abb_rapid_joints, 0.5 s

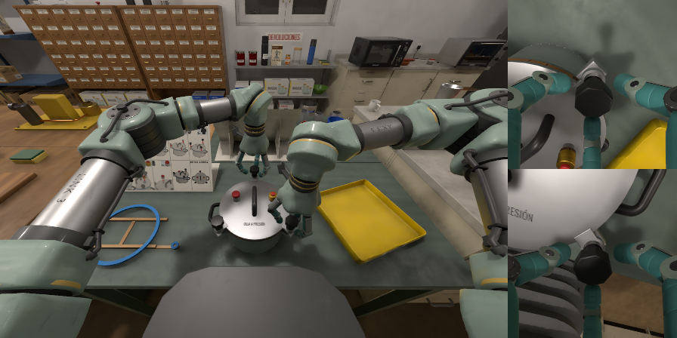R joints 105 31 -98 132 -110 97 -11, 348 -102 168, 0 0 -100, -17 -98 0, 45, tips 0 -31 147, 26 16 147, -26 15 147. L joints 97 8 -93 73 -118 109 15, 554 -2 168, 0 0 -100, 97 -25 0, 46, tips 0 31 147, 27 -15 146, -27 -16 147. Torso joints 336. Base. Head 0 42. Camera 110 -1 576, 74 0 -68, 0 -100 0
T_ROB_R: MoveAbsJ [105.5,30.9,-97.9,131.8,-109.7,97.5,-10.5], vmax, fine, tool0;
T_ROB_R: g_MoveTo 45.2;
T_ROB_R: Set_thumb [0.0,-30.8,146.5];
T_ROB_R: Set_index [26.1,15.5,146.8];
T_ROB_R: Set_middle [-26.4,15.4,146.7];
T_ROB_L: MoveAbsJ [97.3,7.7,-93.5,72.7,-117.8,109.3,15.2], vmax, fine, tool0;
T_ROB_L: g_MoveTo 45.9;
T_ROB_L: Set_thumb [0.0,30.7,146.7];
T_ROB_L: Set_index [26.9,-15.1,146.3];
T_ROB_L: Set_middle [-27.0,-15.8,146.9];
Set_torso [335.5];
Set_base [0.0,0.0,0.0];
Set_head [0.0,42.3];

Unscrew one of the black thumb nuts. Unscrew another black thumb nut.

T_ROB_R: MoveAbsJ [99.7,31.2,-91.1,131.7,-114.9,106.0,51.8], vmax, fine, tool0;
T_ROB_R: Set_thumb [0.0,-30.2,146.4];
T_ROB_R: Set_index [26.5,15.7,146.9];
T_ROB_R: Set_middle [-26.2,15.4,146.7];
T_ROB_L: MoveAbsJ [100.9,7.2,-99.9,72.4,-109.4,103.1,-48.1], vmax, fine, tool0;
T_ROB_L: g_MoveTo 45.7;
T_ROB_L: Set_thumb [0.0,30.5,146.6];
T_ROB_L: Set_index [26.6,-14.9,146.2];
T_ROB_L: Set_middle [-27.0,-15.7,146.9];
Set_base [-0.1,0.1,0.0];
Set_head [-0.1,42.3];
